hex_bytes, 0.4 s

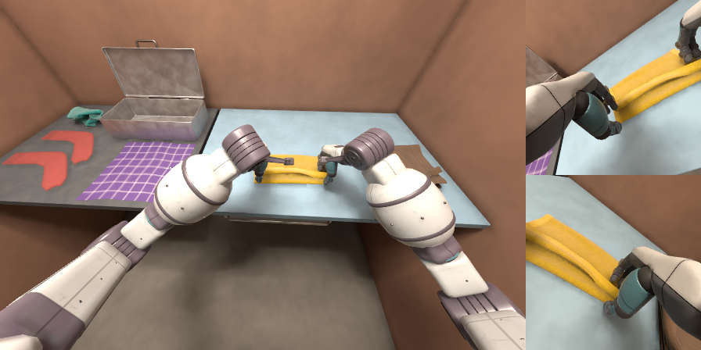R 238 508 453, 0 100 1, 0 -1 100, 49, tips 21 23 153, 30 93 154, 5 93 155. L -13 471 425, 0 100 5, -2 5 -100, 28, tips 21 -34 153, 30 -82 154, 6 -83 155. Base. Head 3 49. Camera 1406, 0 75 66, 100 0 0

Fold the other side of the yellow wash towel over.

7FF804857800800800955800800800800800800800800800800800800800800800C27800800800800800800800800800800800800800800
